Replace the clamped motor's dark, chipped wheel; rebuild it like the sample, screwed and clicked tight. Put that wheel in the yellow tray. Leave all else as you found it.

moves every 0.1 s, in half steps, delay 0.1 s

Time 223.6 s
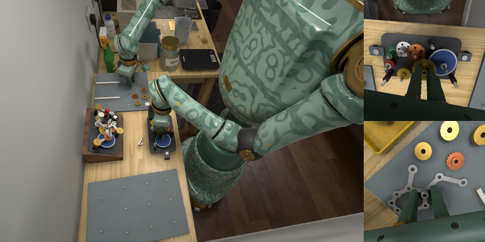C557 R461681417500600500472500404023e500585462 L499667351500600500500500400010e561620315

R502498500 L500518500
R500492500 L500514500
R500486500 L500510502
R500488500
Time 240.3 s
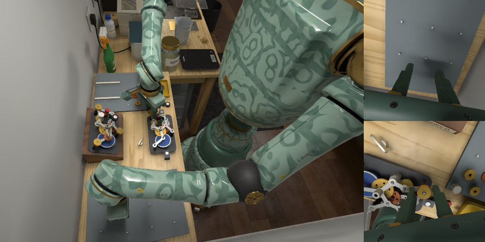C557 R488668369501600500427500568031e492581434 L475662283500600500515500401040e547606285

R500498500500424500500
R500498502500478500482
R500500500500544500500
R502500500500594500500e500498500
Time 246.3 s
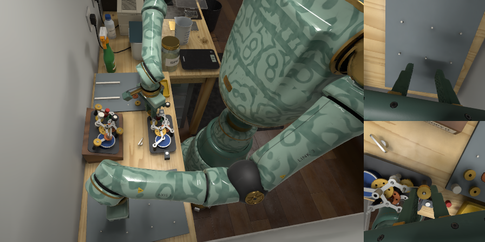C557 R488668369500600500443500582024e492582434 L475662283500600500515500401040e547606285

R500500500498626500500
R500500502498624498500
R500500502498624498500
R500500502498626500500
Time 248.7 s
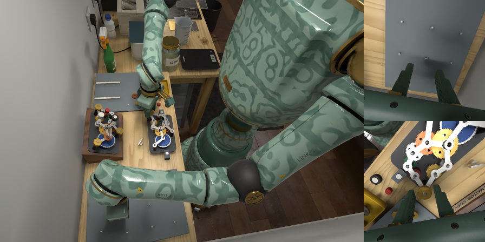C557 R487669369499600501460501408034e494586435 L475662283500600500515500401040e547606285

R500498498500382500500
R500500500500380500500
R502500500502378500500
R502500502502376502500
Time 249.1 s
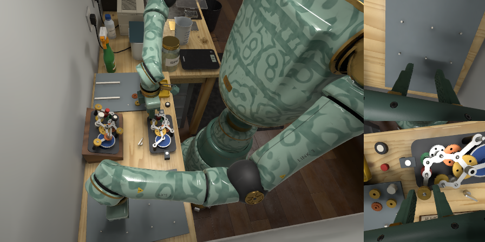C557 R487669369500600500536500407031e494585435 L475662283500600500515500401040e547606285

R500498500500376502500
R500498500500378500500e495490497
R500498500502378500500
R500500500502378502500
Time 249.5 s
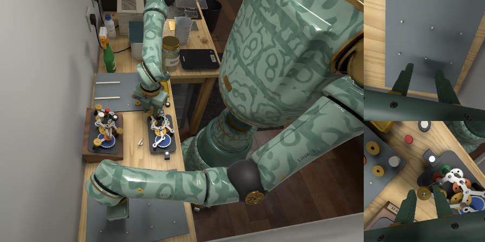C557 R487669369500600500591500459031e493584435 L475662283500600500515500401040e547606285

R502500500502378502500
R502500500500378502500
R500498500500378500500
R500498502502376502500
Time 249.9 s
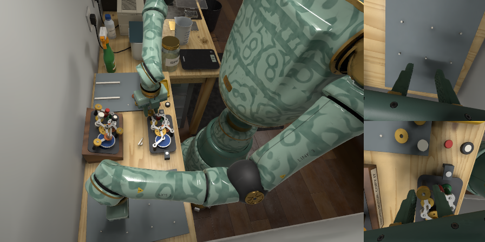C557 R488669369500600500584500554031e493583434 L475662283500600500515500401040e547606285

R500498500502376502500
R502500500502378502500
R500500500500378500500
R502500500500378500500
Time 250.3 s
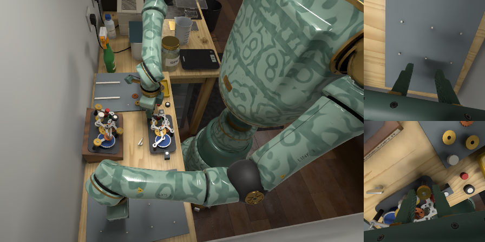C557 R487669369500600500512500599031e492582434 L475662283500600500515500401040e547606285

R500500502502378502500
R502500500502378502500
R502498500500378500500
R500498500500386500500
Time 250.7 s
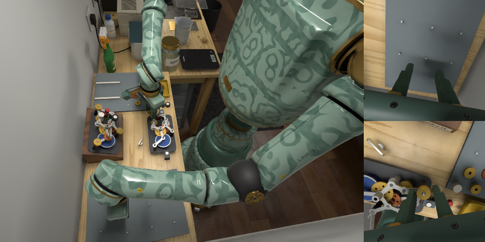C557 R487669369500600500439500579031e492582434 L475662283500600500515500401040e547606285

R500500502500426500500
R500500500500476500482
R502500500500542500500e497494497
R500498500500594500500
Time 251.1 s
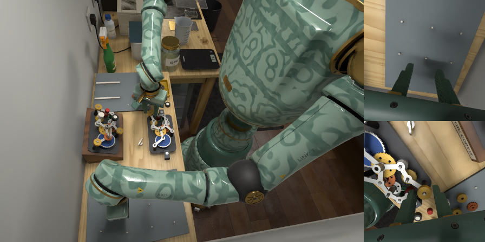C557 R487669369500600500403500526031e492581434 L475662283500600500515500401040e547606285

R502498500500620500500
R500498500498624500500
R500498500498624500500
R500498500498624498500
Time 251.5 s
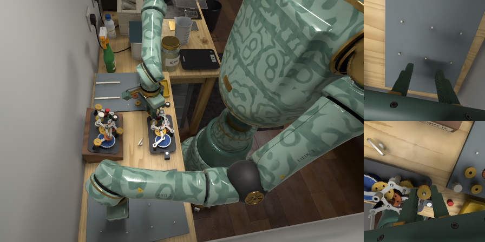C557 R487669369500600500439500580024e492581434 L475662283500600500515500401040e547606285

R500498500498624498500
R500498502498626500500
R500498502498624500500
R500498502498624500500e500500502
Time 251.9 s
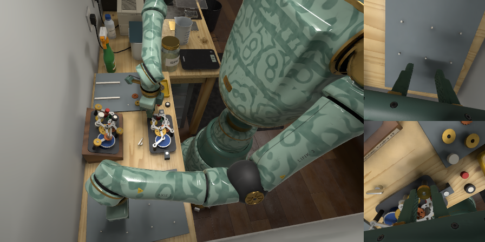C557 R488669369500600500535500594024e492583434 L475662283500600500515500401040e547606285

R500500502500624500500
R499500504500624500500
R501500504498624498500
R501500504498624498500
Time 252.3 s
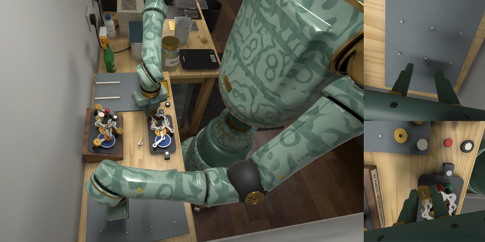C557 R487669369500600500595500532024e493583434 L475662283500600500515500401040e547606285

R501500504500624498500
R503500505500624498500
R503500505500624498500e500500500
R503500503498620498500
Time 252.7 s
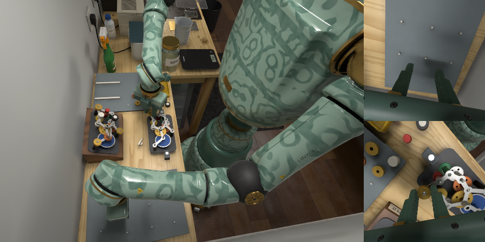C557 R487669369499600500590500456024e494585435 L475662283500600500515500401040e547606285

R503500503498598498500
R503500503498574498500
R503500503498560498500
R503500503498556498500
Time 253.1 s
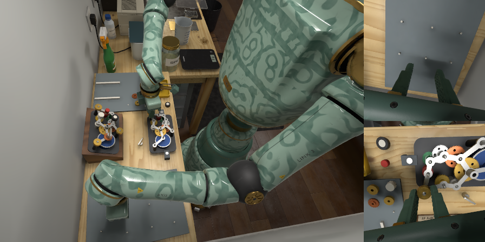C557 R487669369499600500528501404024e494585435 L475662283500600500515500401040e547606285

R503500503498536498500
hold
R504498501500504500500
hold
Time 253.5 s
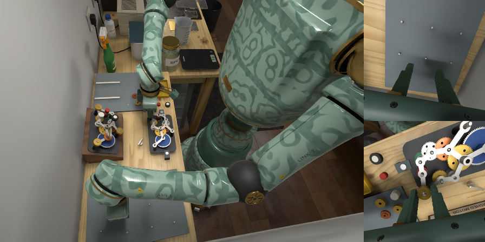C557 R487669369500600500503500400024e494586435 L475662283500600500515500401040e547606285

hold
R504498501500510500500
R504498501500516498500
R502498500500512498500
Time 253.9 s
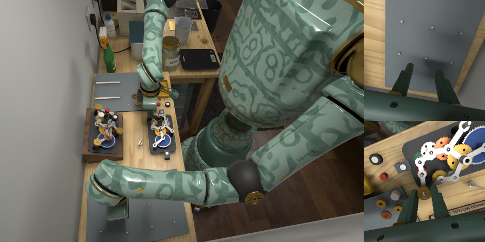C557 R487669369500600500502500400024e494586435 L475662283500600500515500401040e547606285

R502500502500506500500
hold
hold
R502500502500500500510
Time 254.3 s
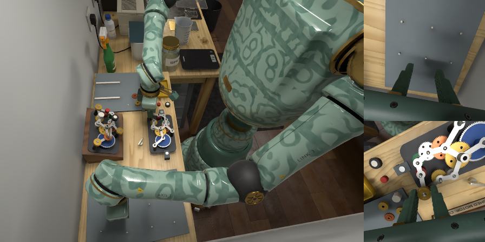C557 R487669369500600500495500400024e494586435 L475662283500600500515500401040e547606285

R502500502500500500507
R502496500
R502478498
R499458504500494500500
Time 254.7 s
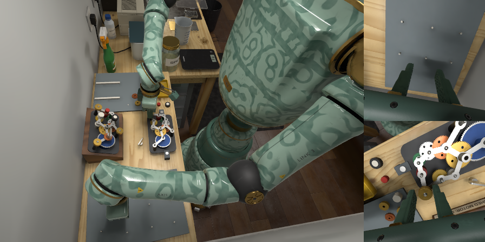C557 R487669369500600500495500400031e494586435 L475662283500600500515500401040e547606285

R490458528500456500500
R482474555500416500500
R478506575502396500500
R474534582502392500500
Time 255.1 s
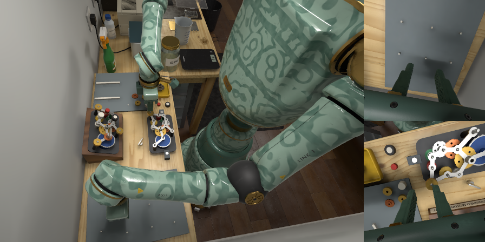C557 R486662375500600500524500403031e492581442 L475662283500600500515500401040e547606285

R476554585502390500500e517506555
R475556580502390502500
R479550567502390502500
R486538548502398500500
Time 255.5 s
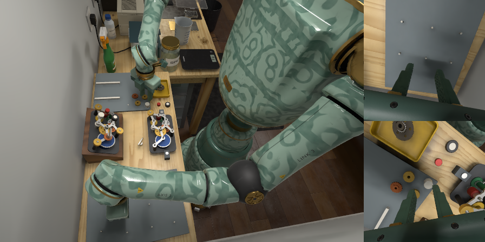C557 R481671392500600500586500448031e496582454 L475662283500600500515500401040e547606285

R495520525500434500500
R498506510
hold
hold
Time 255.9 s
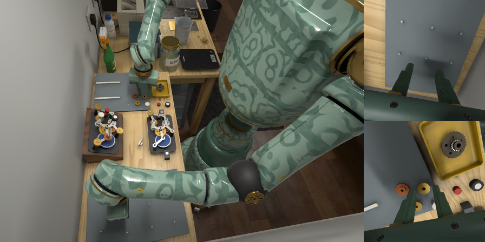C557 R479676398500600499600500495031e497583457 L475662283500600500515500401040e547606285

hold
hold
hold
R502498498
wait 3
